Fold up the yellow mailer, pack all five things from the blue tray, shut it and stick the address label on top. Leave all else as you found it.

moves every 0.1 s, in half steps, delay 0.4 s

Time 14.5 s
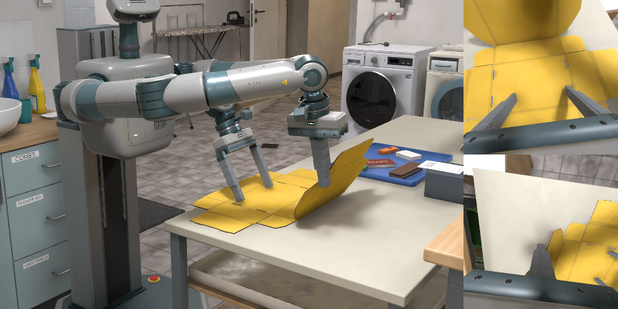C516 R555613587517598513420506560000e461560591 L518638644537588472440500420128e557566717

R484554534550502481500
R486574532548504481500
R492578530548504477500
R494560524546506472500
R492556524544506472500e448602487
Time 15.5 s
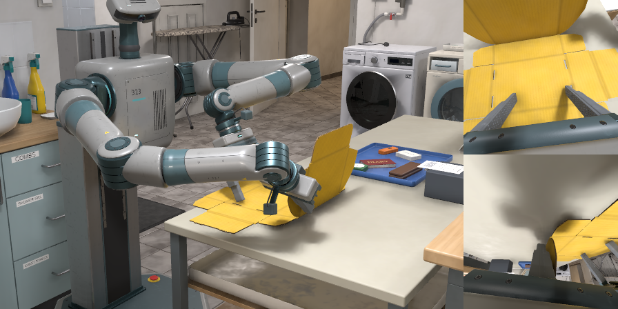C516 R549633600541562567421488560000e440595577 L518638644537589472440500420128e557566717

R492476508502500504500
R490466510506498508500
R486460512508498512500
R480454516512498516500
R472452522512498518500
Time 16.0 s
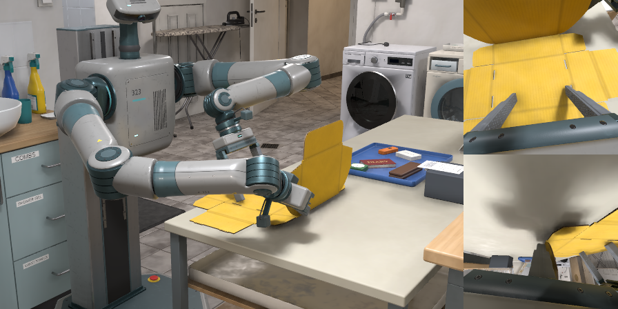C516 R547634601544557570421488560000e435600575 L518638644537589472440500420128e557566717

R462452532506490510500
R450454541500482500500
R433464553492474492500
R419478563488470488500
R411500569484468484500e444504479
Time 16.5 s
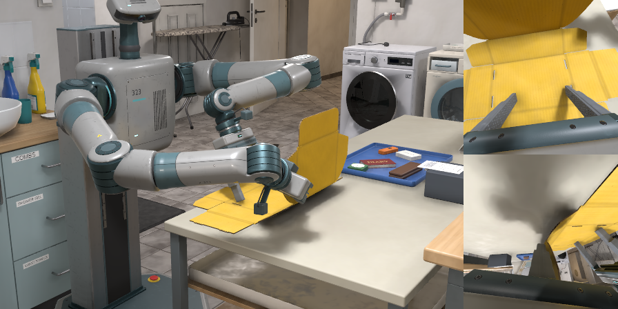C516 R544626603539556573422478559000e435596575 L518638644537589472440500420128e557566717

R409522571482466480500e442512481
R419544563480464478500
R433558553480464480500
R458554534484472486500
R478536518
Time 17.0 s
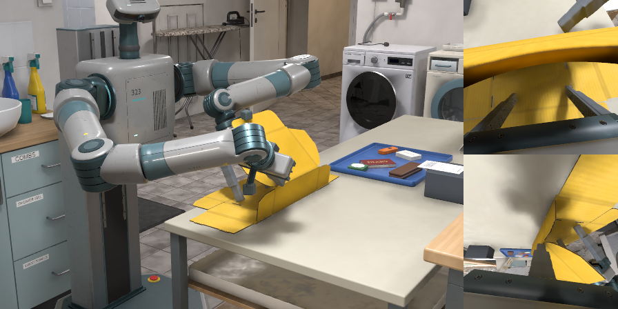C516 R531619614532558575412488546000e428594571 L518638644537588472440500420128e557566717

R490516508
hold
hold
hold
hold
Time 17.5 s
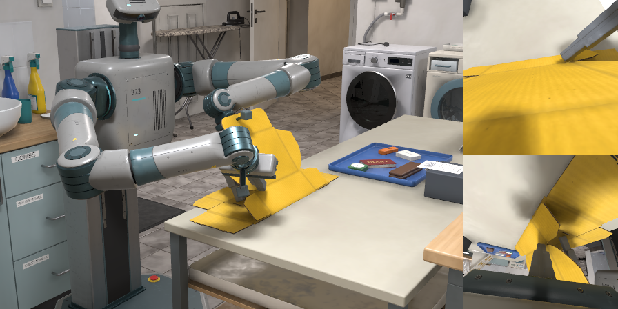C516 R521625622526561575405502531000e420598570 L518638644537588472440500420128e557566717

hold
hold
hold
R514490490492488490500
R530476478486478480500
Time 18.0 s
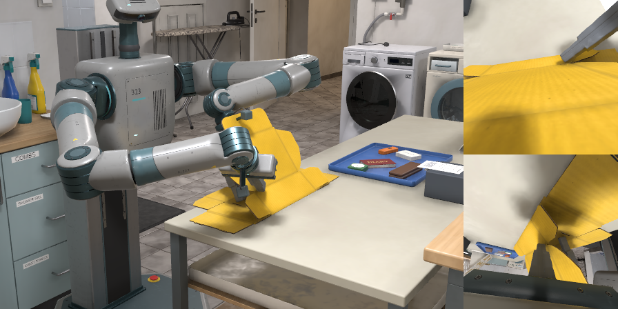C516 R521626622525561575405503530000e420598570 L518638644537588472440500420128e557566717

R546464464482470470500
R554468457480468468500
R557482449480466466500
R557504439480466466500
R549522433480466464500
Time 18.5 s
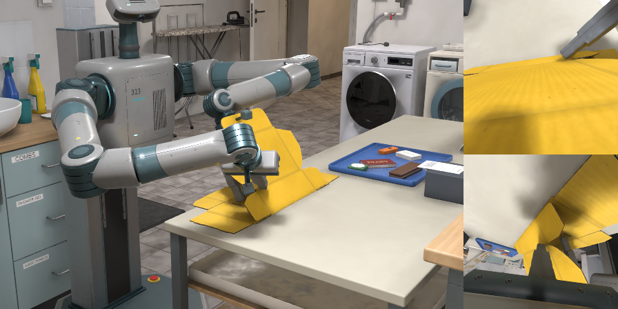C516 R523624620524563574403509523000e422597570 L518638644537588472440500420128e557566717

R539532434480466464500
R519536442480468462500
R501540452480470462500
R486540460482472462500
R478540464482472460500e466522488
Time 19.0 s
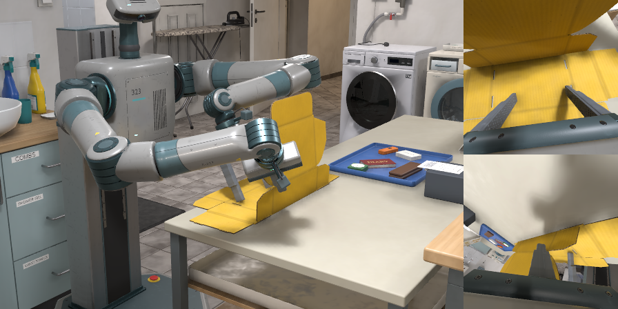C516 R534623609522566572406534498000e435594575 L518638644537589472440500420128e557566717

R474534470482474460500
R472528478480476458500
R468522482480478458500
R466518490480478458500
R460514498478478458500
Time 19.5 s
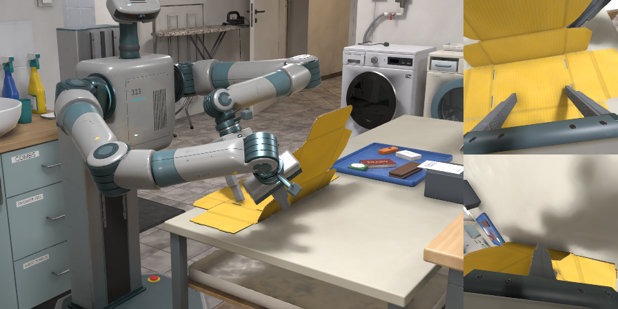C516 R533630600526568568421555474000e435597575 L518638644537589472440500420128e557566717

R456510512476480460500
R446504533474484460500
R439502555472490464500
R449500573468496466500
R467500586464500472500
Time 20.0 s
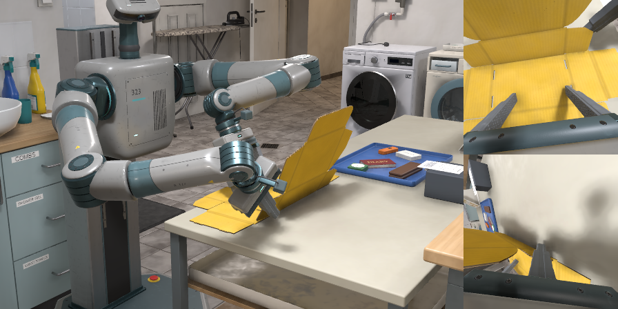C516 R526635597536569563445570455000e422603571 L518638644537589472440500420128e557566717

R499500592460502482500e492486496
R529500590458504494500e548476501
R563500575462504500500e598474509
R585502555468506504500
R578502531478504504500
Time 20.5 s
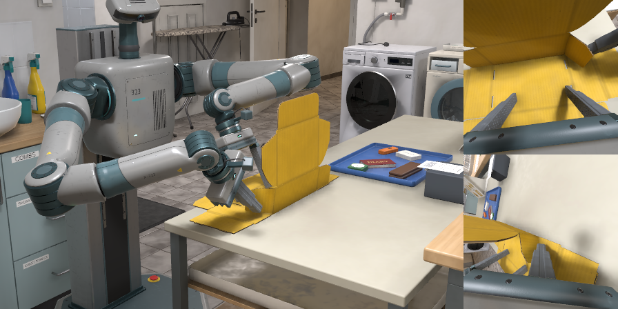C516 R517635609550572549464568437000e403606568 L518638644537588472440500420128e557566717

R550502513 L500520500
R494500496498502508500 L500508500
R444496485506502514500 L500494498
R410492467510502522500 L500472498
R397488453514500528500 L500454498
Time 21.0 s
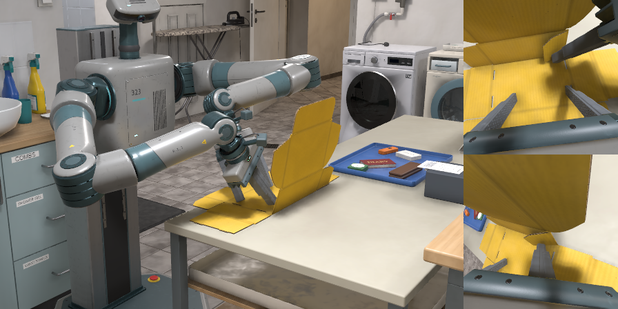C516 R529636621550581530462552424000e417602570 L518638644537589472440500420128e557566717

R383488453518500530500 L500452502
R378488461520500532500
R406492475516500524500 L500488504
R444496487
hold
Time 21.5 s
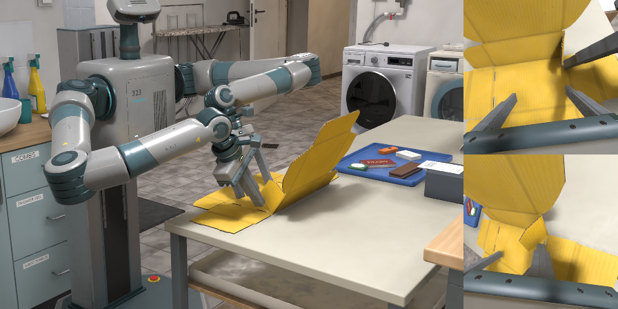C516 R518635615541585533455550426000e413600568 L518634643536589473440500420128e557564717

hold
hold
hold
hold
R500498504
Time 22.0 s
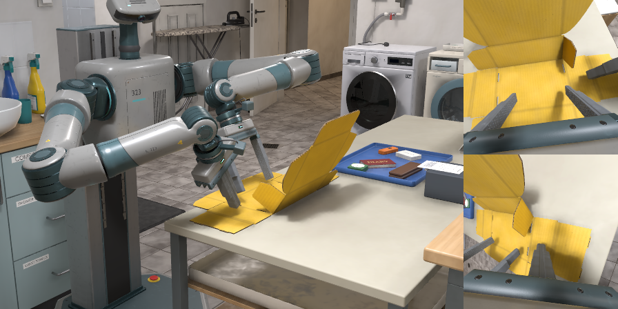C516 R504634611530586540448550431000e403597566 L519632644536589473440500420128e557561718

L498498504
R502498506
hold
R500500504
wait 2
R474494540 L512500506496502512460
R447490577e478494498 L524502512492506526460
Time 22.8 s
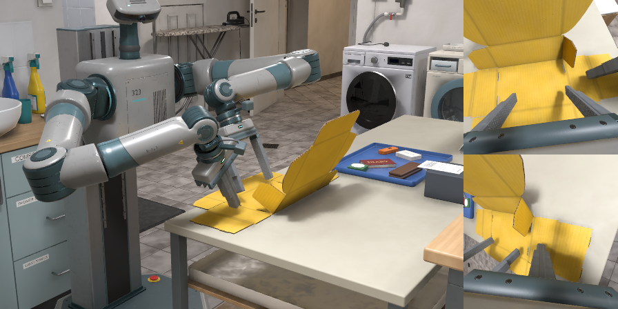C516 R504634611530586540448550431000e403597566 L518632644536589473440500420128e557561718

R427488611e468492496 L536504518490508538460
R423488625 L540504520488508542460
R437490633 L540502518486508544460
R454492640 L540502516486508544460
R486494644 L540500518486508544460
R512498648 L542500518486508544500
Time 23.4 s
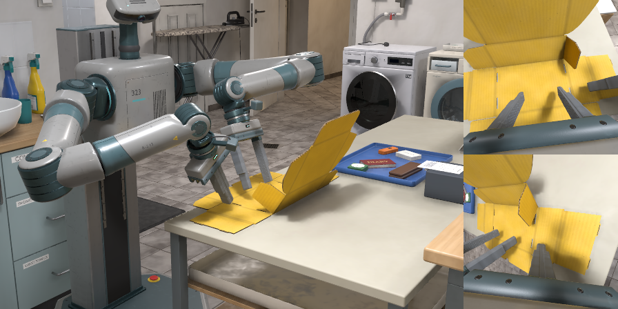C516 R498633620530587540448550431000e400596566 L521632645526592470439492421080e562564727

R532500646 L540500520486508544500
R542502646 L540498518486508544500
R546502643 L540496518486508544500
R545502636 L538496518488508542500
R533500598 L528496514490506530500
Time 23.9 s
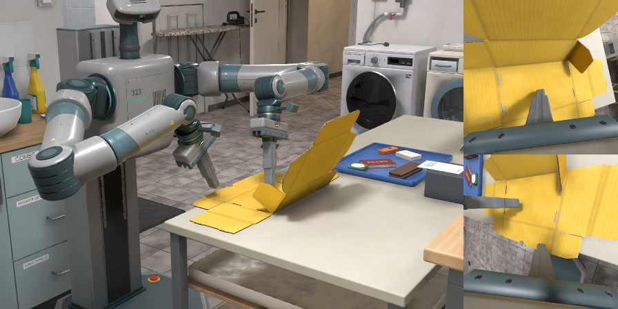C516 R491632647531587540448550431000e409597567 L529633648496592461441467426000e569575750

R517498556
R506498520
hold
hold
hold
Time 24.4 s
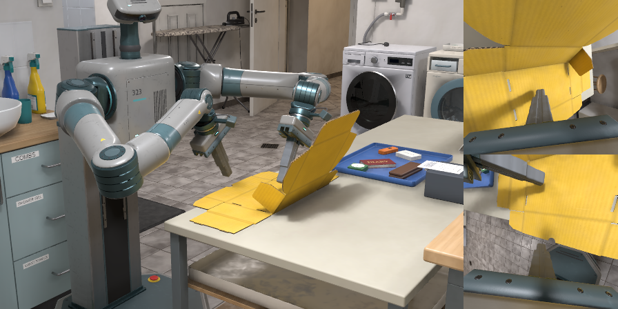C516 R500633674530587540448550430000e439599577 L537633652468583455450445433000e570586766

R500518502 L498520502
R500534502 L496538502500502500500
R502542500 L494550500
R506534496 L496546500e498520498
R510518492500498500500 L496530500500500500500
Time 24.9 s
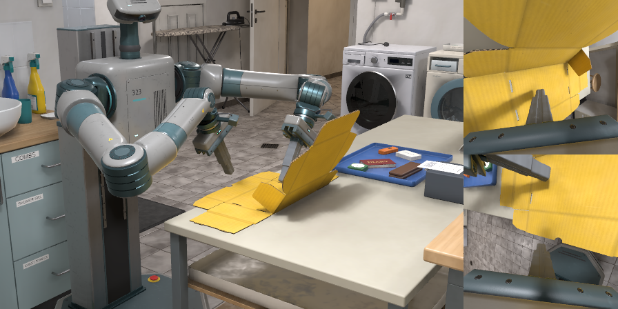C516 R501633676530587540448550431000e442600579 L538633652466582454451443434000e570587767

R512508488
R514502486
R514500488
R510492492
R508486494
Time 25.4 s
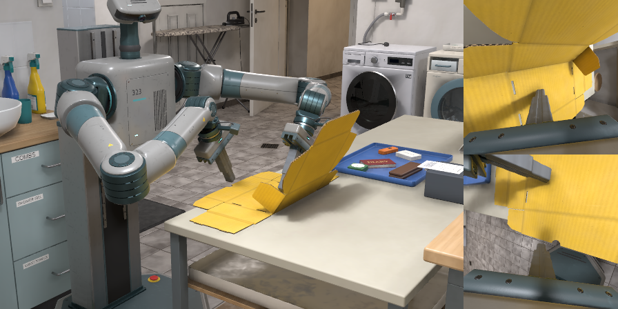C516 R502639676530587540449550430000e440604579 L537638652465581453451442435000e570590767

R508478492
R508470492
R512462490
R516454488
R520450484
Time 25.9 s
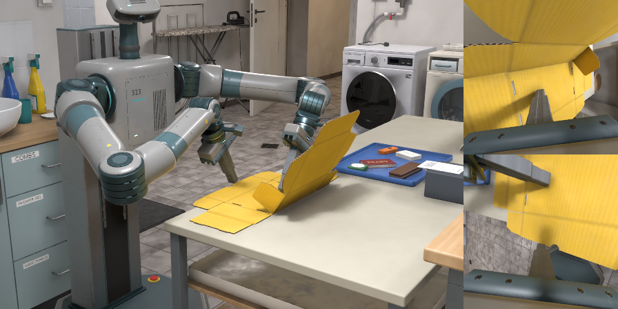C516 R503639675529587541449550430000e440604579 L537638652465581453451442436000e570590768

R528446478
R538448472
R546454464 L496520502
R556468459
R565482453
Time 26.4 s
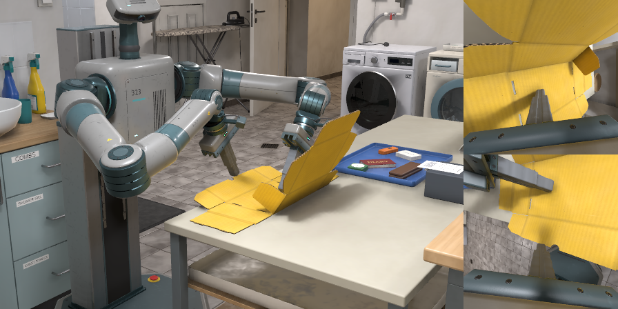C516 R505632673528587541449550430000e441599578 L537638652466581453451442435000e570590768

R569500449
R569520449e502506502
R562538455498502500500
R552550461
R536554472
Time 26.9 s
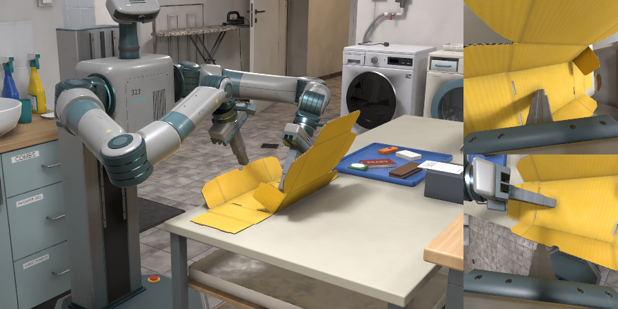C516 R512623668529586542449550430000e443593578 L537638652466581453451442436000e570590768

R520552484
hold
hold
hold
R494502504
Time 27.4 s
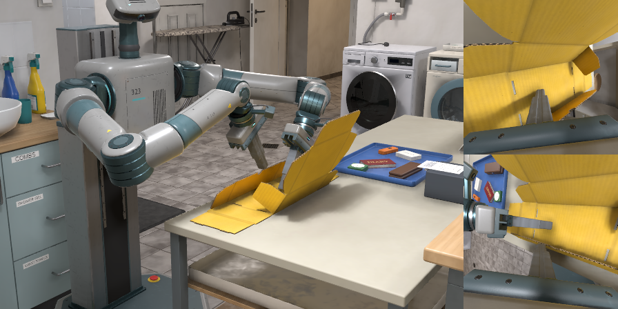C516 R524625658530586541449551431000e443594578 L537639652465581453451442435000e570590768

R466488526
R431476547
R399482555498500502500
R386500539496500504500
R386516491494500506500
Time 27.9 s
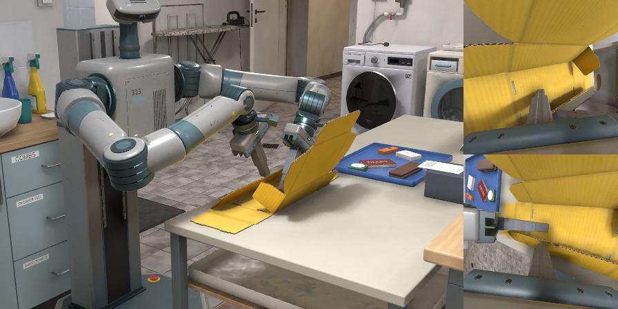C516 R525629658530586541449550430000e443596579 L537639652465581453451441435000e570590768

R393522439492500508500
R401522401490500510500
R403522385488500510500
R405522381488500510500
R411520381488500510500
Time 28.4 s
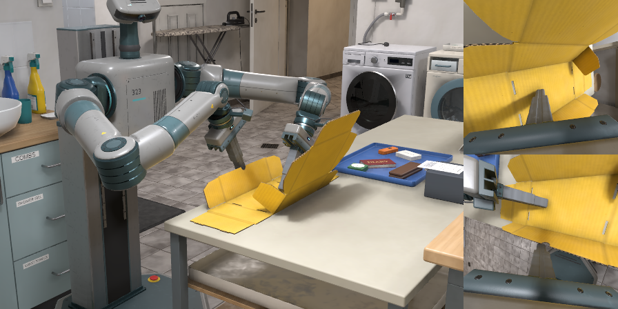C516 R507628664529588538448548429000e439595576 L537638652465581453451441436000e570590768

R433514381488500510500
R463506386490500510500e418478483
R509498396
R551494415
R585496443
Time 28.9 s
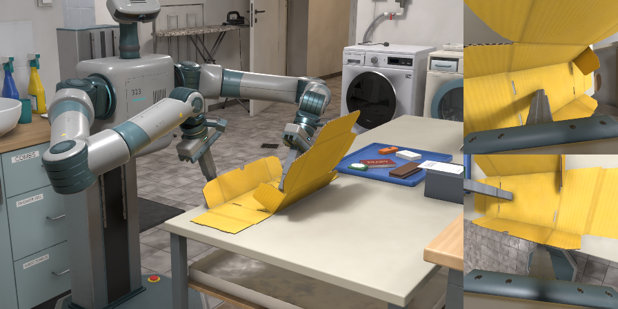C516 R488632641524592531445539426000e413594567 L537639652465581453451442435000e570590768

R602504473
R602516511
R592524545
R565532579
R535530594498502498500
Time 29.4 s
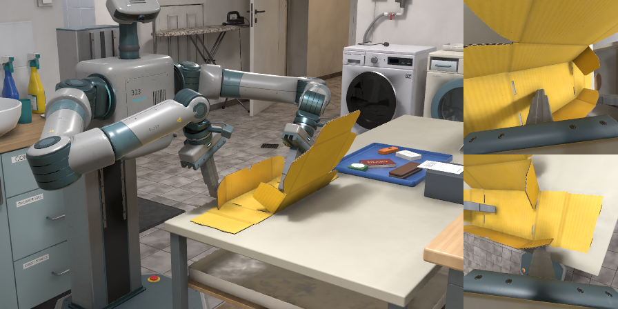C516 R493632624520594529444535425000e406591566 L537639652466581453451442435000e570590768

R511520582
R495510558
hold
hold
hold
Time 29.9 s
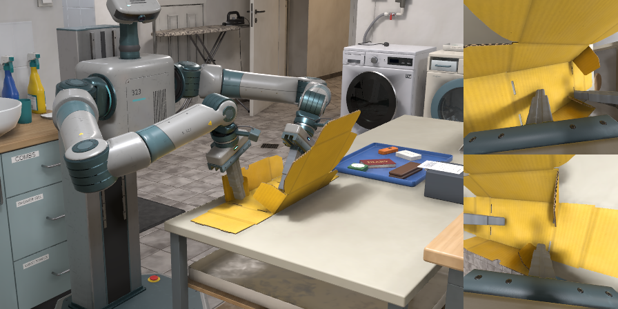C516 R508637634520594528443534425000e424594570 L538639652465581453451442435000e570590768

hold
hold
hold
R526502492
R558500483
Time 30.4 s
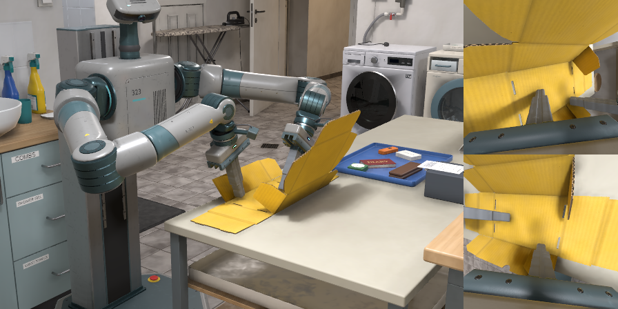C516 R507637639521594527443534425000e428595572 L537639652465581453451442435000e570590768

R594498487
R608494499
R586498507
R550508507 L498514506
R518520502 L510492520502500500500
R504528500 L526468540500500502500
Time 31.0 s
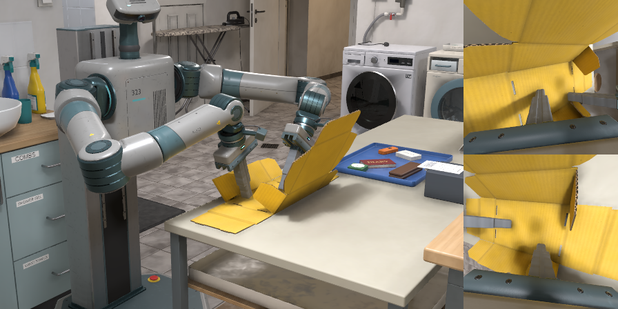C516 R514637637520594528443534425000e432595573 L537639652466581453451442435000e570590768

R500524500 L551462571498500504500
L573464593494500506500
L587480603492500506500
R500518500 L597492601492500508500
Re500502502 L611498581490500508500e487510574
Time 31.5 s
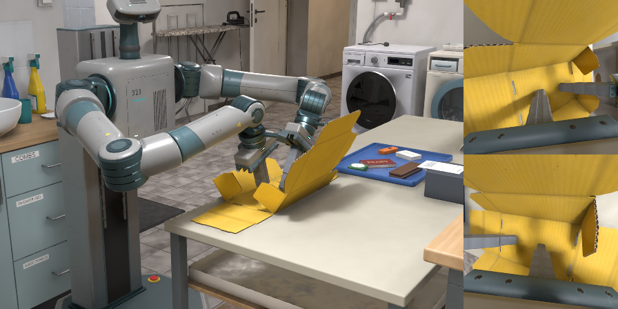C516 R525639638520594528443535425000e441596577 L539638654465581453451442435000e570590770

L625502555490500508500
L636504523490500508500
L636506497490500506500
L626506461
L603506427496500504500
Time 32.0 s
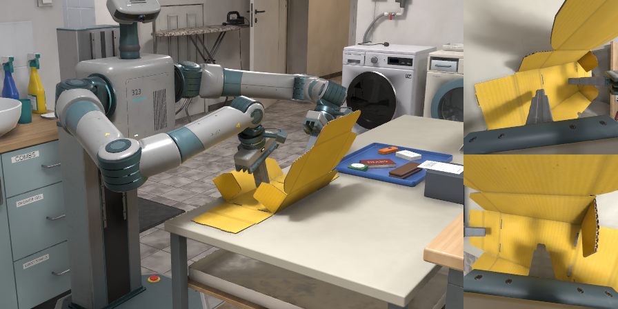C516 R525639638520594528443534425000e440596577 L556633672462577449454436438000e568590790

L547506397500500508500
L493508386502500512500e507506380
L469506412
L475504448
L488500480500498502500
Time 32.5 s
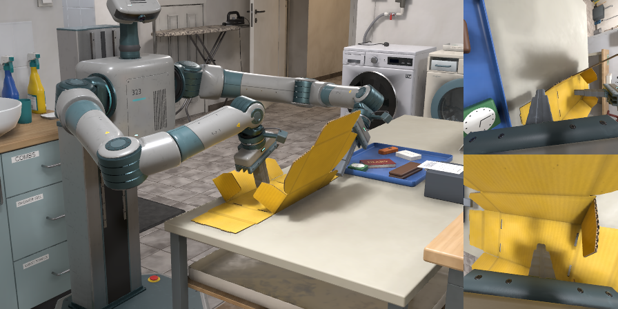C516 R525639638520594528443534425000e440595577 L581634671458572445457430443000e569593782

L496500494
hold
hold
L468500522
L438500543500498500500
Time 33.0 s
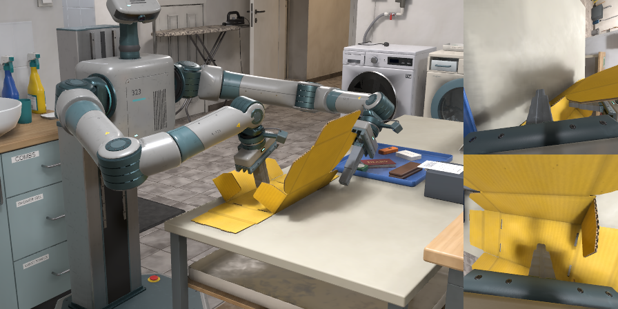C516 R525639638520594528443535425000e440595577 L580635656454570445461428442000e570594767

L411500561494498492500
L403498559488498482500
L402498539484500470500
L402500511484500462500
L406500479492500458500e500476518
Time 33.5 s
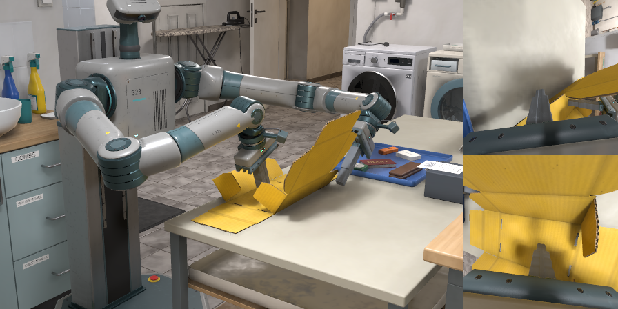C516 R525639638520594528443535425000e440595577 L577635658454569445461428442000e570595771

L417498449502498458500
L441498421510496462500
L467502406514494468500
L489502418510496478500
L501502450508496488500
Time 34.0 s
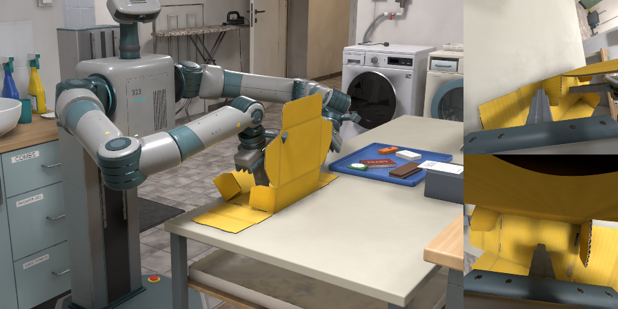C516 R525639638520594528443534425000e440595577 L558636665469573438448433447000e567594790

L502498508514498500500
L499496562522498510500
L507496600530498516500
L513496620534498518500
L511492632534498518500e495468562
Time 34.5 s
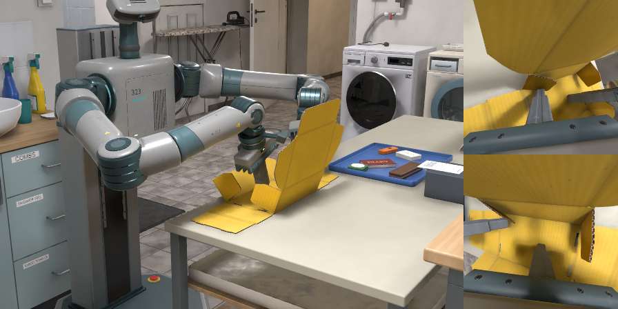C516 R525639638520594528443535425000e440595577 L551636650487581443438449441000e570588772

L502488640530498516500
L486486644520500512500
L472488642508500510500
L453492633
L433496623496500506500
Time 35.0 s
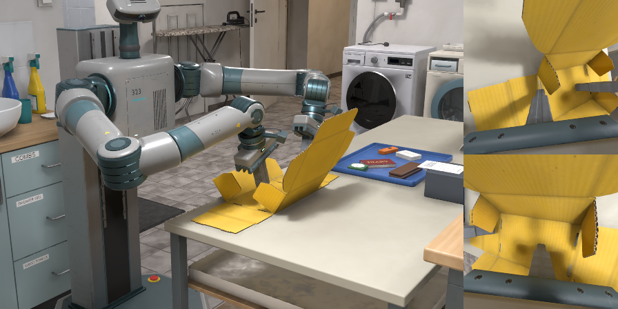C516 R525639638520594528443535425000e440595577 L553635667480589458443455431000e570584779

L409498605496502506500e459498612
L393500581496502506500
L394496523502502502500
L410494467510500496500
L459492426514500492500
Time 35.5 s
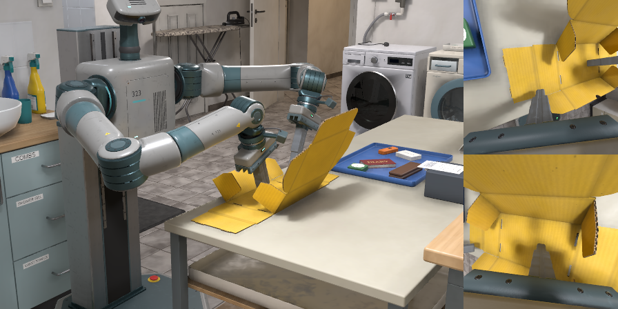C516 R525639638520594528443535425000e440596577 L547633694475590464446456428000e565582802

L511490412516500490500e545478368
L555492417514500490500
L573494419
L567500413
L547506402502500498500
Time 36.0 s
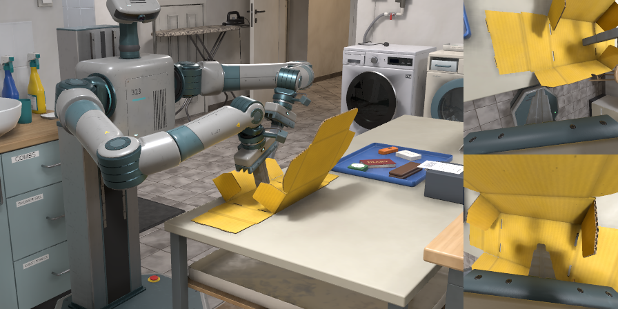C516 R525639638520594528443534425000e440595577 L529633698475591466446458427000e565581803

L513518398
L481526402
L445530421e505508412
L423528443
L426520467
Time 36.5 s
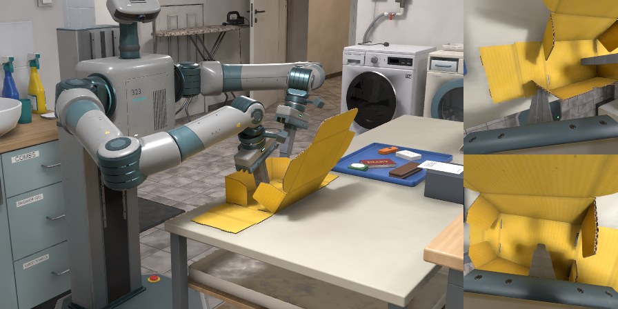C516 R525639638520594528443534425000e440595577 L540632681479594472444465425000e570578783

L446510485
L470504498
hold
hold
hold
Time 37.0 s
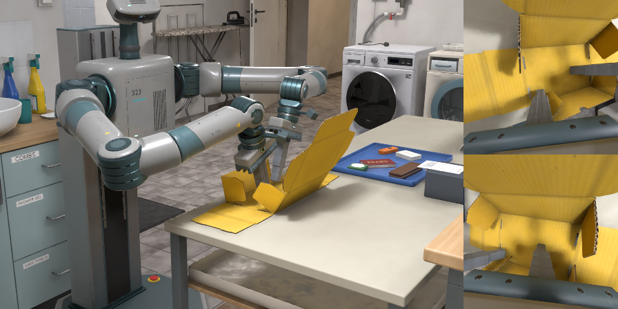C516 R525639638520594528443535425000e440595577 L532637666480594473444466424000e571580765

hold
hold
hold
L534502510506502496500
L568502523512502494500
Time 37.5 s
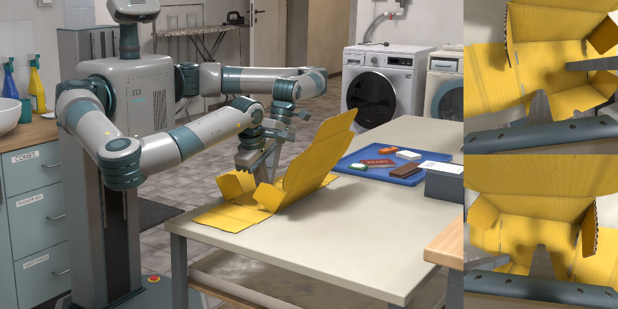C516 R525639638520594528443535425000e440595577 L528638666480594472444466425000e571580764

L598498543518500488500
R498512498498498502500 L605492563520500486500
R494478490492490502500 L609482575522500484500
R488440480484478504500 L613478585522500482500e498462542
R480412472478470504500 L605480597522500484500
R476400470478464504500 L591484613518500486500
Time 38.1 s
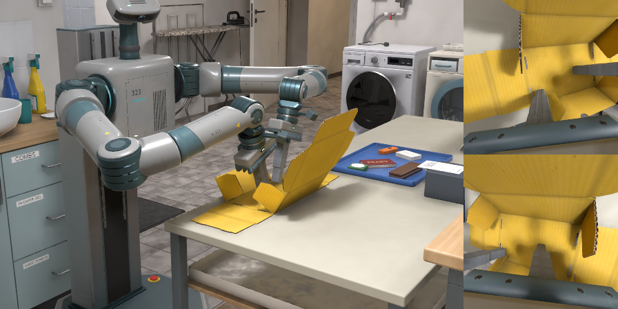C516 R525639638521594528443535425000e440595577 L536638668482596477443471423000e571579766

R472418474480460504500 L577492625516500488500
R474438476484458502500 L573498629514500488500
R474454478486456502500 L571502631514500488500
R476460476486456500500 L567502625514500490500e481496586
R474460478486456500500 L545500590
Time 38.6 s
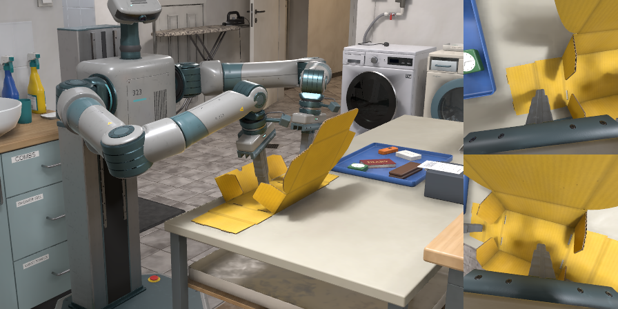C516 R523629634515596522453526415000e443586577 L558635685492599490441488421000e570573776

R474460478486456500500 L523498552
R474462476486454502500e494454498 L508498518
R476464476486458502500e490442498 L500498504502500498500
R482474482490468502500e490450498
R488484492e496474500
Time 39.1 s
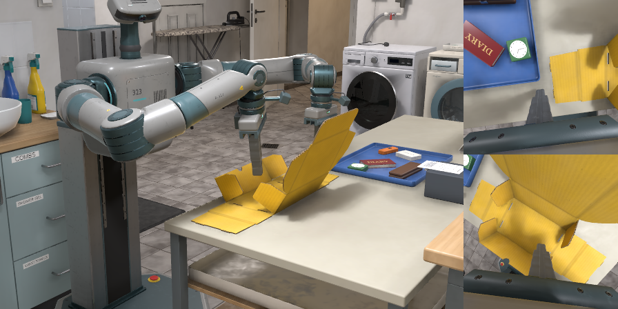C516 R518619630509598515481516403000e443578577 L571635710499600499440498420000e567572795

L498498500
hold
hold
hold
hold
